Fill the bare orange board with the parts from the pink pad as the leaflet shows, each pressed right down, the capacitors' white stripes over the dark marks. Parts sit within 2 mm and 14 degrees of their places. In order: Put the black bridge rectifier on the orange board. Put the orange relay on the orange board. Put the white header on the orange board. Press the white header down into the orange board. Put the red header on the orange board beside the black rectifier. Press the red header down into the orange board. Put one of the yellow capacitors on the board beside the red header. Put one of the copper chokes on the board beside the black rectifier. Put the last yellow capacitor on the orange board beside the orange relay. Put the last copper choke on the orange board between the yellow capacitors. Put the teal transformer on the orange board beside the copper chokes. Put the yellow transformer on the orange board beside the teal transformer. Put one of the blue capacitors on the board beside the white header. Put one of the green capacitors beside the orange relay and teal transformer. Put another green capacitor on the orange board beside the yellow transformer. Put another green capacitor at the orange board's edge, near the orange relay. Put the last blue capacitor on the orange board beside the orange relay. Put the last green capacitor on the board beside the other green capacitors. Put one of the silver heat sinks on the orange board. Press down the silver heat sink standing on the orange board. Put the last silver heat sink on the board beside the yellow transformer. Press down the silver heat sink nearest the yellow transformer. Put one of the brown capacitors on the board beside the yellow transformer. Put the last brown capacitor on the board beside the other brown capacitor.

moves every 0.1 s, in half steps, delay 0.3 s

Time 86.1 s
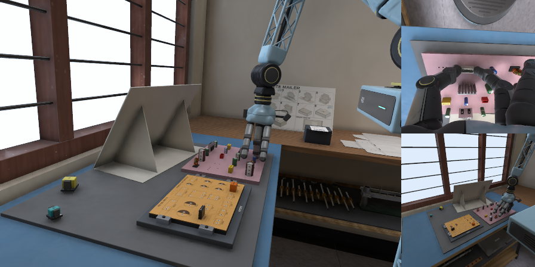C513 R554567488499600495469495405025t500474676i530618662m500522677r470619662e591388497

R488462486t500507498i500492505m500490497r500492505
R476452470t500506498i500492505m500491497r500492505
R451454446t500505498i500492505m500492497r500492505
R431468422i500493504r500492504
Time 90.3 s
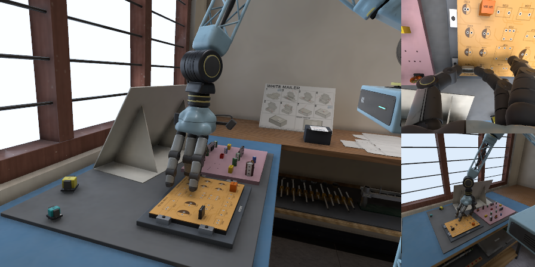C513 R497564422499600495469495405025t500474676i530594676m500523678r470594676e548396461

Rt500498500m500501500
Rt500496500i500502499m500503500r500502499
Rt500493500i500511495m500506499r500511495
Rt500493501i500516491m500505500r500516491
Rt500493501i500521488m500503500r500521488
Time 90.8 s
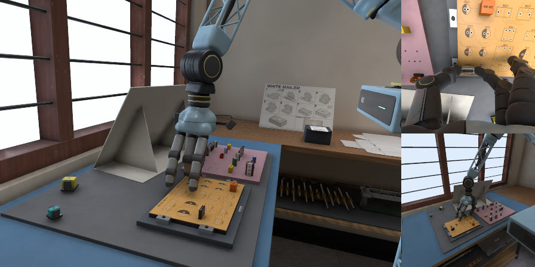C513 R497564422499600495469495405028t500473675i530594676m500525678r470594676e548396461

R502500501t500494501i500518488r500519488
R502492501i500513491r500513490
R500482500i500506495r500507494
R497476492t500501500i500504496r500505496
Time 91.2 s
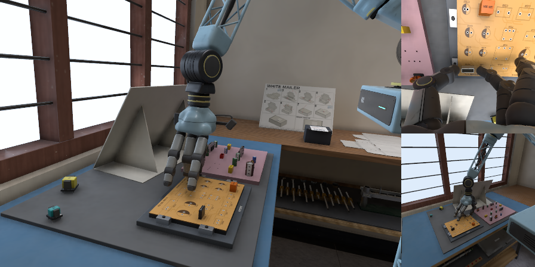C513 R497564422499600495469495405038t500468675i530610668m500530678r470610668e548396461

R496478485498502499500t500503500r500503497
R491488470496500500500i500502498r500503497
R488496462495500502500i500505496
R490502467
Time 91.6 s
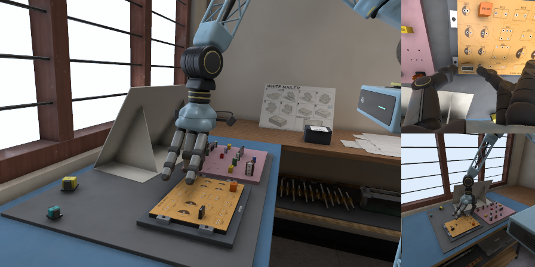C513 R497561422499600495469495405042t500464676i530623658m500530678r470622660e550394461

R495506481i500502498
R498514495
R500520500
R498522499
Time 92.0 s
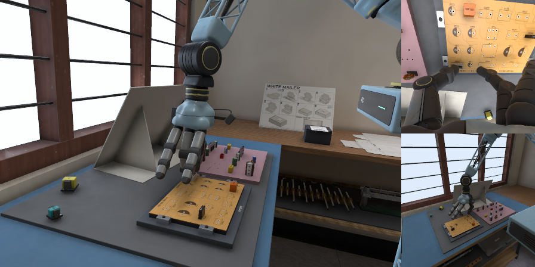C513 R495559415498600493469492405039t500467676i530625657m500530678r470624657e549394459

R498526499
hold
hold
R497522497
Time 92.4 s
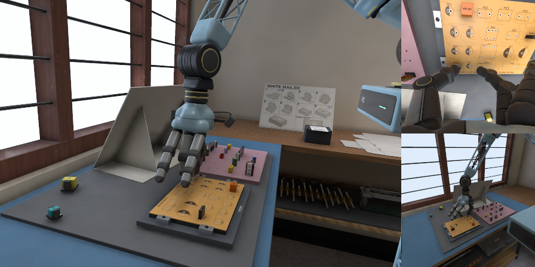C513 R495561415499600494469494405038t500468675i530625657m500530678r470624657e547395458

hold
Rt500497503
R497514497t500497503
R497498497
